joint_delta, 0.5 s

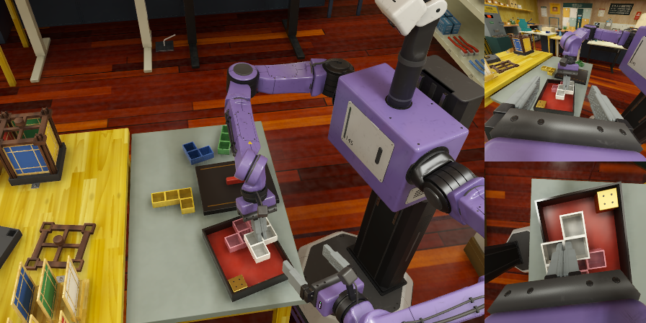R joints 94 23 85 97 76 79 -38, 473 51 77, 2 34 -94, 100 -3 0, 4. L joints 161 66 6 100 39 -85 93, 472 262 254, 6 -98 -19, -99 -4 -12, 94. Torso joints 681. Base. Camera 818 673 1090, -30 -63 -72, -90 43 0

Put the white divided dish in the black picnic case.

R494499497499498494500496 L501500499501499500500500 B500500500
